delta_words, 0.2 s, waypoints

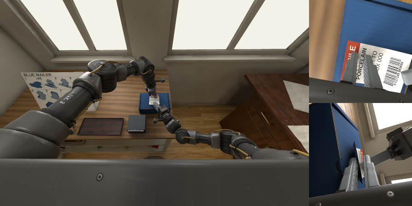R 4 623 411, -52 14 84, 0 -99 16, 12. L 7 630 493, 24 97 0, -1 0 -100, 13. Base. Head 0 56. Camera 1519, 0 83 56, 100 0 0

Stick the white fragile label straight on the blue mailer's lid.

R right 1 near 3 tipaway 0 L right 1 down 4 tipaway 0 open 1 B500500500
